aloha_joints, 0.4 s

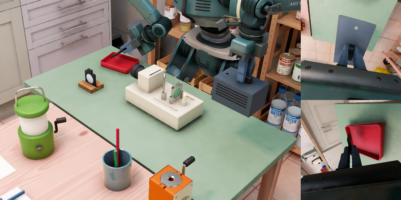R joints 111 0 -129 122 -82 96 -81, 308 -162 80, 18 -75 -64, -14 62 -77, 7. L joints -31 115 40 92 111 -95 107, 427 431 262, 1 0 -100, -100 2 -1, 14. Torso joints 347. Base. Camera 1338 912 854, -61 -55 -56, -68 73 3
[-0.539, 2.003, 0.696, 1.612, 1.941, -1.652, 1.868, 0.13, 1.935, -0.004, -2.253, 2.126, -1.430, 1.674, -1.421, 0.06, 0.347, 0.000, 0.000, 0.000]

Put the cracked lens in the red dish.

[-0.538, 2.004, 0.697, 1.612, 1.942, -1.654, 1.868, 0.08, 1.887, -0.025, -2.287, 2.091, -1.466, 1.654, -1.410, 0.04, 0.347, 0.000, 0.000, 0.000]
